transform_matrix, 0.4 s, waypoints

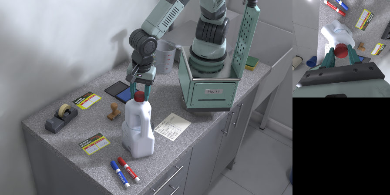R 317 252 254, 0 0 -100, 95 -32 0, 41. Camera 424 1262 1069, -10 -77 -63, -99 8 6
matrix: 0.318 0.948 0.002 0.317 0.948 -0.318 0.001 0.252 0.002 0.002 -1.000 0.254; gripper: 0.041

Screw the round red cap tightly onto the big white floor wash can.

matrix: 0.621 0.784 0.000 0.317 0.784 -0.621 -0.002 0.251 -0.001 0.002 -1.000 0.242; gripper: 0.031
